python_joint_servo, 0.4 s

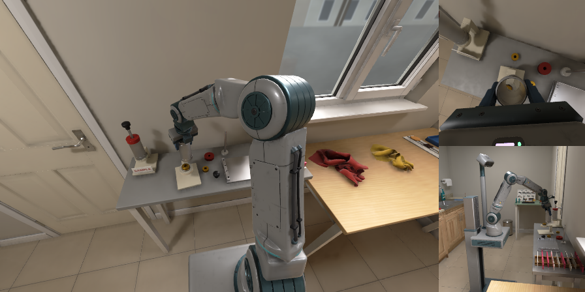R joints 4 20 33 103 -17 41 12, 565 216 212, 31 14 -94, 43 -90 0, 55. Torso joints 525. Base. Camera 6 137 684, 74 -12 -67, -16 -99 0
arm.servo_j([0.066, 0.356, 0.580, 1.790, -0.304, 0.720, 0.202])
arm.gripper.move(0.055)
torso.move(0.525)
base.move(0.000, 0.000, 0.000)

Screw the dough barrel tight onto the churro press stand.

arm.servo_j([0.061, 0.329, 0.582, 1.834, -0.298, 0.699, 0.218])
arm.gripper.move(0.045)
